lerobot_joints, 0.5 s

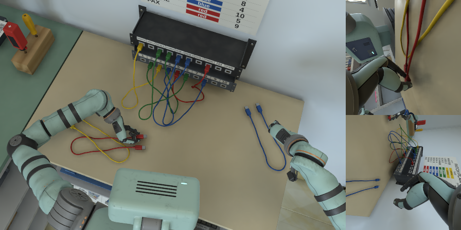R joints 80 97 -44 122 105 -60 -12, 530 -263 245, 63 -24 -74, 35 94 0, 14, tips 13 21 104, 13 58 105, 5 36 62. L joints 41 70 -32 107 157 -90 -114, 428 191 23, 32 -67 -67, 90 43 0, 5, tips 13 -26 105, 13 -50 106, 5 -36 62. Torso joints 177. Base. Camera 20 -52 1219, 41 11 -91, 33 -94 3
{"right_j1.pos": 80.3, "right_j2.pos": 96.6, "right_j3.pos": -43.8, "right_j4.pos": 121.8, "right_j5.pos": 105.4, "right_j6.pos": -60.2, "right_j7.pos": -11.9, "right_grip.pos": 17, "right_thumb_x.pos": 12.6, "right_thumb_y.pos": 20.8, "right_thumb_z.pos": 104.2, "right_index_x.pos": 12.7, "right_index_y.pos": 57.8, "right_index_z.pos": 105.4, "right_middle_x.pos": 5.5, "right_middle_y.pos": 36.4, "right_middle_z.pos": 62.3, "left_j1.pos": 41.5, "left_j2.pos": 70.2, "left_j3.pos": -31.8, "left_j4.pos": 106.6, "left_j5.pos": 156.7, "left_j6.pos": -90.2, "left_j7.pos": -113.9, "left_grip.pos": 6, "left_thumb_x.pos": 12.8, "left_thumb_y.pos": -25.8, "left_thumb_z.pos": 104.8, "left_index_x.pos": 13.2, "left_index_y.pos": -50.3, "left_index_z.pos": 105.9, "left_middle_x.pos": 5.3, "left_middle_y.pos": -36.4, "left_middle_z.pos": 62.5, "t1.pos": 177.1, "forward.pos": 0.0, "left.pos": 0.0, "turn_left.pos": 0.0}

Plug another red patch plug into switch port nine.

{"right_j1.pos": 80.3, "right_j2.pos": 96.5, "right_j3.pos": -43.8, "right_j4.pos": 121.7, "right_j5.pos": 105.4, "right_j6.pos": -60.2, "right_j7.pos": -11.9, "right_grip.pos": 17, "right_thumb_x.pos": 12.4, "right_thumb_y.pos": 20.9, "right_thumb_z.pos": 104.2, "right_index_x.pos": 12.5, "right_index_y.pos": 57.7, "right_index_z.pos": 105.3, "right_middle_x.pos": 5.4, "right_middle_y.pos": 36.4, "right_middle_z.pos": 62.5, "left_j1.pos": 48.3, "left_j2.pos": 78.8, "left_j3.pos": -29.2, "left_j4.pos": 128.0, "left_j5.pos": 137.9, "left_j6.pos": -59.4, "left_j7.pos": -86.4, "left_grip.pos": 0, "left_thumb_x.pos": 13.4, "left_thumb_y.pos": -34.7, "left_thumb_z.pos": 101.8, "left_index_x.pos": 14.7, "left_index_y.pos": -41.1, "left_index_z.pos": 102.6, "left_middle_x.pos": 5.3, "left_middle_y.pos": -36.5, "left_middle_z.pos": 57.5, "t1.pos": 177.2, "forward.pos": 0.0, "left.pos": 0.0, "turn_left.pos": 0.0}
